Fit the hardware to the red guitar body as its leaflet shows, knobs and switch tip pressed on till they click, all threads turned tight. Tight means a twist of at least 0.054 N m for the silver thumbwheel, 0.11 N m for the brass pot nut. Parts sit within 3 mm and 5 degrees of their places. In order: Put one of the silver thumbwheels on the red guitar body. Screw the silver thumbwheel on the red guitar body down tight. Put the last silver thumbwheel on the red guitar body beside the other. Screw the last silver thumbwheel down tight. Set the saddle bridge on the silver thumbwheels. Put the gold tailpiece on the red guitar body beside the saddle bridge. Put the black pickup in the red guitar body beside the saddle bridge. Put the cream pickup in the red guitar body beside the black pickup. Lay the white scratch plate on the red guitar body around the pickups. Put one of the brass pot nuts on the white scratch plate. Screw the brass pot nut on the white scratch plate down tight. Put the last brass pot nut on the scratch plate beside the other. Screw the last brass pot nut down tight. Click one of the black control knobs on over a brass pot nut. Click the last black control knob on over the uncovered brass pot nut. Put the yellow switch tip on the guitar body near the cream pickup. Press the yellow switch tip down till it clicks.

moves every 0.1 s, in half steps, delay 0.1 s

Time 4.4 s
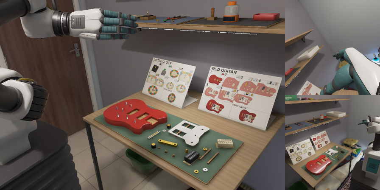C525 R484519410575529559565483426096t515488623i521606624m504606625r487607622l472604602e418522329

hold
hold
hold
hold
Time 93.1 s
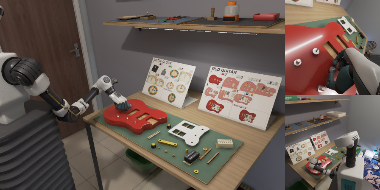C525 R458669561500600500592500461012t517528606i517566608m507544573r490541563l479539556e393642502

R504502495500380500500r500500502
R504502495502380501500l501500502
R505504498502382501500
R504502499502388501500l500500501
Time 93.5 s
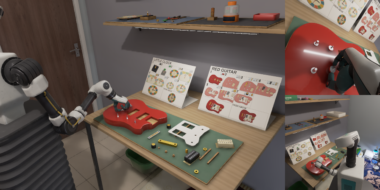C525 R458669560500600499590501543012t517528606i517566608m507544574r490541565l479539558e396648483

R503502499502392501500
R503502497504396501500
R501502496503396503500
R501502496501394503500
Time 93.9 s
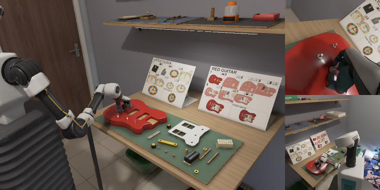C525 R458670561501600499532501595012t517528606i517566608m507544574r490541566l478539559e414643468

R503502499501392503500
R503502499501390503500t501505500i501495500
R501500498501388503500
R499498497501394503500i501495500
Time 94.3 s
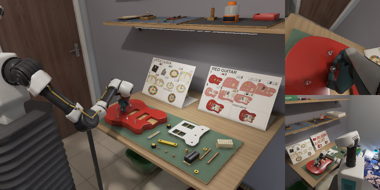C525 R458670561501600499455502589011t517529606i517565608m507544574r490541566l478539559e428634474

R497498497501430503500t500499500i500499499
Rt500500499i501497498m500500499
Rt500504497i501495497m500500497r500500497l501500497
R502502494500500500500t500507497i501493497
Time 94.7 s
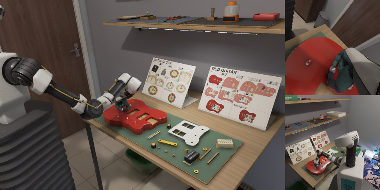C525 R458669561500600500417500555008t518530607i518562607m507544574r490541566l478539559e430629488

Rm500500497r500500497
Rt500504499i500494498m500500497r500500497l501501497
Rt500502499i500496499m500500497
Rt500503499m500500497r500500497
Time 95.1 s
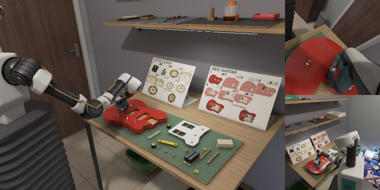C525 R458669561500600500417500555006t518531606i518562607m507544570r490541562l479539556e430629488

R503504497502522501500t500504498i501494497m500500497r500500497l500500498
R503506497500564500500t500505498m500500497l500500498
R503506497500596500500t500506498i502493497m500500497r500501497
R504506495502610501500t499506497i501492496m500500497l500501499
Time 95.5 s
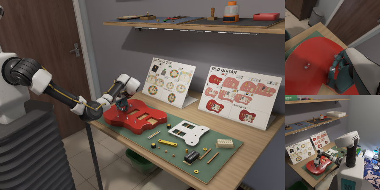C525 R458669561500600499429501571006t519532606i518562607m507544566r490541559l479540553e430631482

R504506495502612501500l500501499
R502506494502610501500i501492496m500501498r499501499
R501506496503608499500l500501499
R501506496501606498500
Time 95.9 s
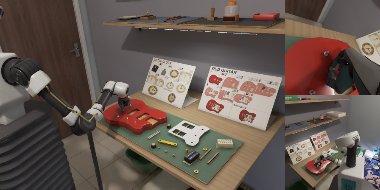C525 R458669561500600500501500600006t519532606i518562608m507544563r490542557l479541552e422638467

R501506496500608500500
R503506497500610500500
R501506496500614500500
R501506496500618500500
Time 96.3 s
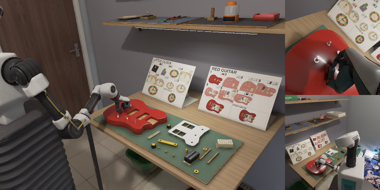C525 R458669561500600500571500570007t519532606i518561608m507545563r490542556l478542551e403647475

R501506496500620500500
R501506496498620499500
R501506498497624501500
R501504498500600500500t499503499i501495498
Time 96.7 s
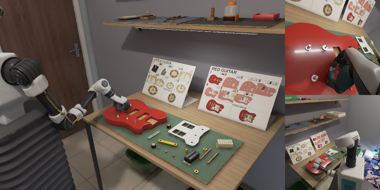C525 R458669560500600501600500492007t519532606i518561608m507545563r490542556l478542551e392645495

R501504496500554500500t500501500i500499500
Rt501498500i500502500
Rt501496500i500503500
hold
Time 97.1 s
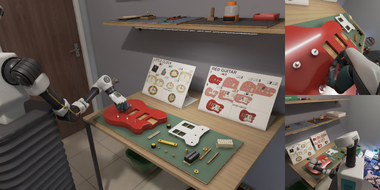C525 R458669561500600501586500448007t518531606i518562608m507545563r490542556l478542551e394640505

hold
Ri500501500m500499504r500500502l500499502
Rt499500500m500498507r500499504l500499503
R501502498500480500500m500499508l501497504
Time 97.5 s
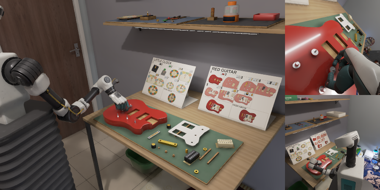C525 R458670560500600500586501448012t519528606i518565608m507545563r490542557l478541551e394640505

R503504497500434500500i500501500m499500506r500499506l501499505
R504504495500398500500m499500505
R505502493501384498500r500499505l500500503
R503502497503382499500m500500502r500500502
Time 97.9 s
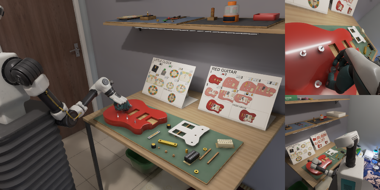C525 R458670561499600500599501488012t518528606i518566608m506543572r490541563l479539557e392645496

R503502497502384501500r500500502l500500502
R505502498502386501500
R505502498502388501500
R503502497502392501500
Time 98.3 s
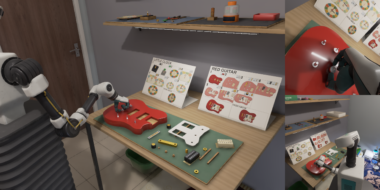C525 R458670561500600499574501567012t518528606i518566608m506543574r490540566l478539559e401647477

R501502496502394501500
R501502496502394501500
R503502499504392501500
R503500499501392503500
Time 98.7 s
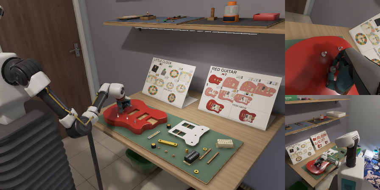C525 R458670561501600499505501600012t518528606i518566608m506543574r490540566l478539560e420639467

R501500496501390503500t500505500i500495500
R501500498501388503500
R499500497501404503500i500495500
R499498497501446503500t500499500i500499499
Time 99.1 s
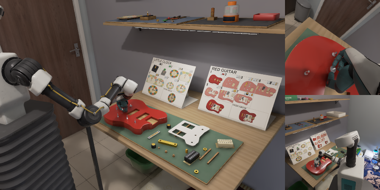C525 R458670561501600500432501573008t518531606i518563608m506543574r490540566l478539560e430631481

Rt500501499i501497498m500500499r500500499l501500499
Rt500505497i501494496m500500497r500500497l501500497
Rt500507497i501493497
R501504496500518500500t501505498i501495498m500500497r500500497
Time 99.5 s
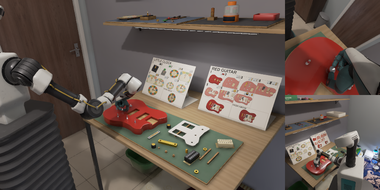C525 R458669561500600501417499555007t518531606i518562607m506543573r490540565l479539559e430629488

R501504496499560497500t501507497i501493497m500500497r500500497l501500498
R500504494499594497500m500500497l501501498
R500504494500608500500t500508497m500500497r500500497l501501498
R500504494502612501500m500500497r500500497l500500498
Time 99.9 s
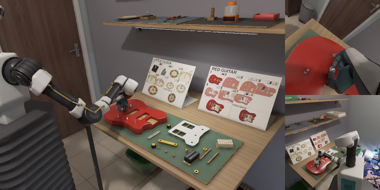C525 R458669561501600499443501582006t518531606i518561607m506543569r490540562l479540556e429632477

R500504494503610499500
R501504496503608499500m500500497r500501497l500500498
R501504496502608501500
R501504496502608501500
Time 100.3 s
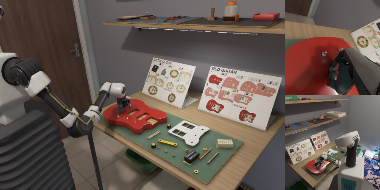C525 R458669561501600499518501598006t516531606i518562607m506543566r490540559l479540553e417641467

R502504494501610498500t502507496m500501498r500501498l500501499
R500504494501612498500
R499504496500616500500
R499504496500622500500i501492497m500501499r499501499l500501499
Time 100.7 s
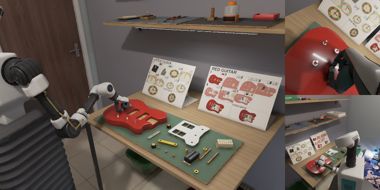C525 R458669561500600500583500556007t517532606i518562608m506544563r490542557l478541552e398648479

R499504496498622499500
R499504497498624499500
R499504497499606497500t501504498i501495499
R499502496499558497500t500501500i500499500
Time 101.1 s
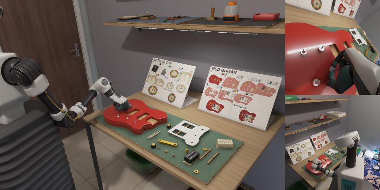C525 R458669560500600500596500472007t518532606i518562608m506545562r489542556l478542551e392643500

R501502496500520500500t500498500i500502500
Rt500496501i500503500
Rt500497500
Ri500502500m500499502r500499502l500499501
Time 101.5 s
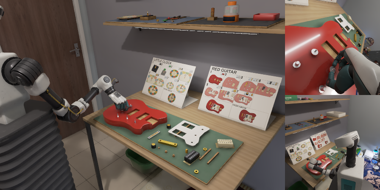C525 R457669560501600500586499448009t518530606i518563608m506545562r489542556l478542551e393640505

Rm500498507l501497503
Rm500499508r501498506l501497504
R501504496500482500500m500499507r500499504l501499505
R501504496500438500500m500500505l501500504
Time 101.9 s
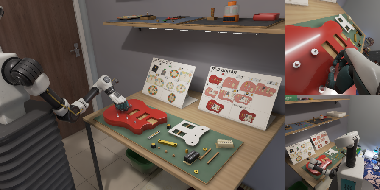C525 R457669561501600500586499448011t518528606i518565608m506543568r490541558l478539553e393640505

R502504494499400502500m500500504r500501504l501499503
R504502495500384500500l500500502
R506502496502382501500l500500502
R506502496502382501500r500500502
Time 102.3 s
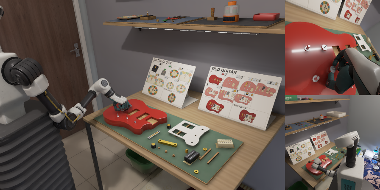C525 R457669561500600499600500508011t518528606i518565608m506543574r490541564l479539558e391646492

R505502498502384501500
R503502499502390501500r500499501
R503502499502392501500r500499501
R503502497502394501500
